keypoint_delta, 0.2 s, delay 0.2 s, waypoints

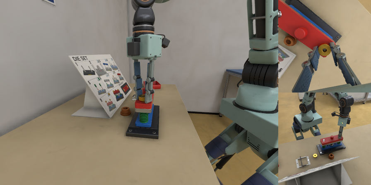R 13 135 400, 0 100 0, 69 0 -72, 32. Base. Camera 272, 0 30 95, 100 1 0

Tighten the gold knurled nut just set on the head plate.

R500500501493500507509500492
